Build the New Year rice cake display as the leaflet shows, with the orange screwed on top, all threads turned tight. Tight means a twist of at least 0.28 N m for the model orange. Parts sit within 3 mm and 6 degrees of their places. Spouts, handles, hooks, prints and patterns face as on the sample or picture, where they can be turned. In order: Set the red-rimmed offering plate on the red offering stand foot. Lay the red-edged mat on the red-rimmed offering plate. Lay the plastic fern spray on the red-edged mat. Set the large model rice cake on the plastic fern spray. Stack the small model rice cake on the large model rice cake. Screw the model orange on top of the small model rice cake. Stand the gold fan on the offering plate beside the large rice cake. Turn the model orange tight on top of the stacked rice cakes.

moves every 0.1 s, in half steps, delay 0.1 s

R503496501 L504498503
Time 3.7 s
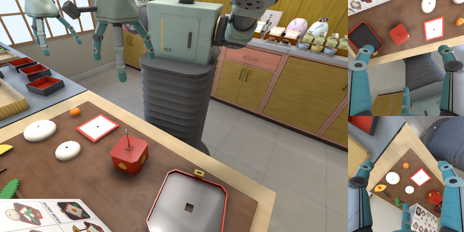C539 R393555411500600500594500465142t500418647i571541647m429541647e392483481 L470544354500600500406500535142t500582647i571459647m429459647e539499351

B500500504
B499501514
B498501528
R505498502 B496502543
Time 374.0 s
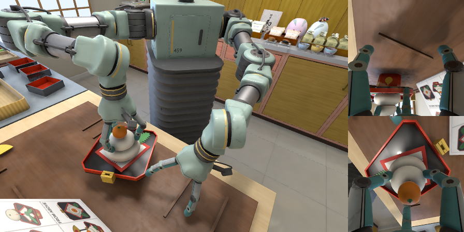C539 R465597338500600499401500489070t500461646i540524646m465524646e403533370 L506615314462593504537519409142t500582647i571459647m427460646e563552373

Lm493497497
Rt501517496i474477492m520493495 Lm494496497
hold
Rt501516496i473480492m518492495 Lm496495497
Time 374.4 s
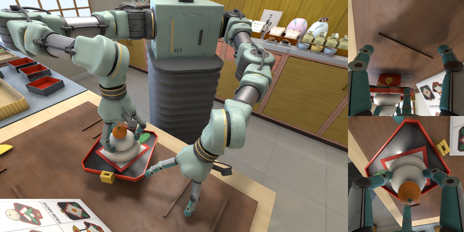C539 R465597338500600500401500488070t500461646i542524646m466524646e403533370 L506615314463593504537519409142t500582647i571459647m426461646e563552373

R503504501t500507499i487489498m509496499
R500502500t500499500i500499500m500500501 Lm497495497
R498500496t500498500i501500500m499501500 Lm497494498
R496498495t500497500i502501500m498501500 Lm498494498
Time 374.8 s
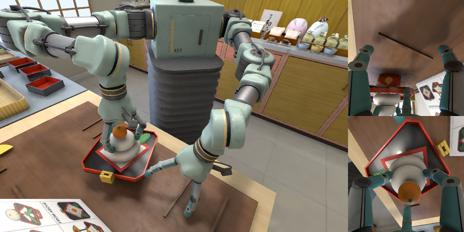C539 R466597338500600500401500487072t500460646i542524646m465525646e403533370 L506615314463593504538519409142t500582647i571459647m426460646e562552373

R496496495i502501500m498501500 Lm499495499
R497494497
R497490499t500499500i499499500m501501500 Lm500497499
R500486500i497498500
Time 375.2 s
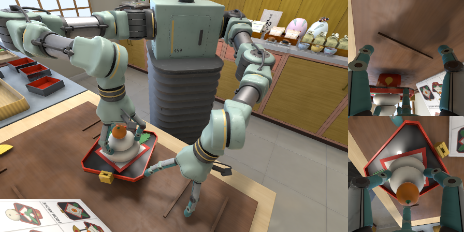C539 R465597337500600500401500487078t500457646i544525646m461526647e403533370 L506615314463593504538519409142t500582647i571459647m426458646e563551373

R501478502m502501499 Lm500498499
R502470504 Lm500499499
R502470504m500500499
Rt500498500m498499500 Lm501500500
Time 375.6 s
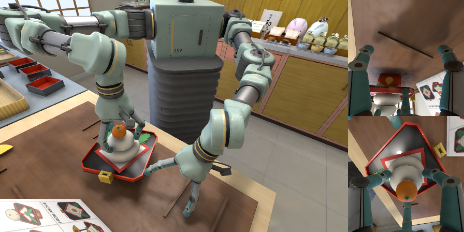C539 R465594336500600500401500487076t500456646i542524646m463527646e403532370 L506615314463593504538519409142t500582647i571459647m428456645e563551373

Ri499500500m497498500 Lm501502501
Rt500498500m497498501
Rm498498501 Lm501502501
Rt500499501
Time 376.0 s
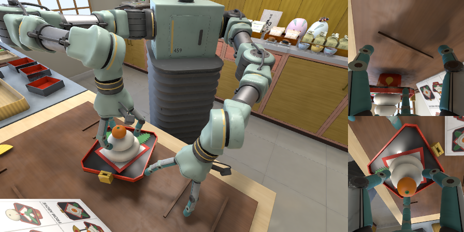C539 R465592337500600500401500487077t500454646i541524646m460525646e403531371 L506615314463593504537519409142t500582647i571459647m428458646e563551373

R502494504500506500500t500505500i496498500m504496500
R502486504500524500500t500512500i490494500m510493500
R501478502500550500500t500511500i490494500m510494500
R501476502500586500500t500503499i495497499m505497499
R501480502500614500500t500510498i487492497m513493496
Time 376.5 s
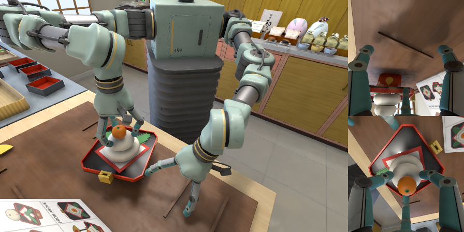C539 R465591337500600500400500497060t500463646i534519646m467519647e403530371 L506615314463593504537519409142t500582647i571459647m429458646e563551373

R502488504500632500500t500502500i498499500m503498500
R502494504498640501500t500509499i490495498m510494498e501512497
R502496504498642501500t500497502i504502502m496503502
R502498504500642500500
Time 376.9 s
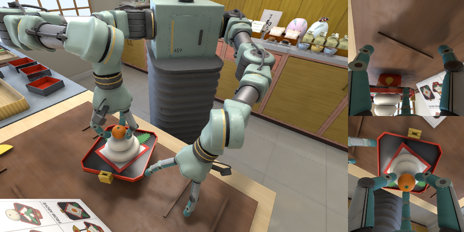C539 R464589337500600500420500560045t500469646i527515645m474515645e403532370 L506615314463593504538519409142t500582647i571459647m429458646e563551373

R503496503499642498500t500495501
R503498501499642498500
R501496502500642500500
R501498502500638500500m499500500
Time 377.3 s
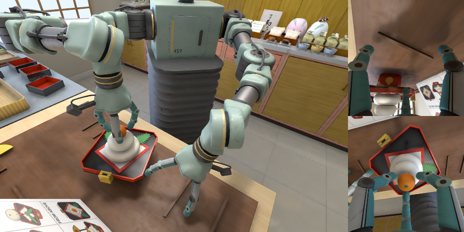C539 R465589337500600500486500599052t500466647i530517647m471517647e403535370 L506615314463593504538519409142t500582647i571459647m429458646e563552373

R502498504500618500500
R503498503498592501500
R502496504500556500500
hold
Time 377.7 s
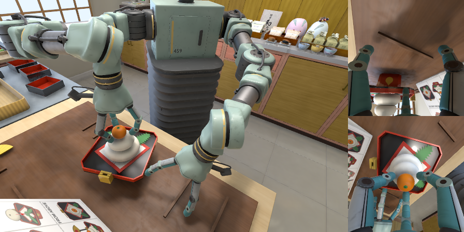C539 R465589337500600500553500585053t500465647i530517647m470517647e403538370 L506615314463593504538519409142t500582647i571459647m429458646e563552373

R502496504500510500500
hold
hold
Rt500501500i499500500m501500500
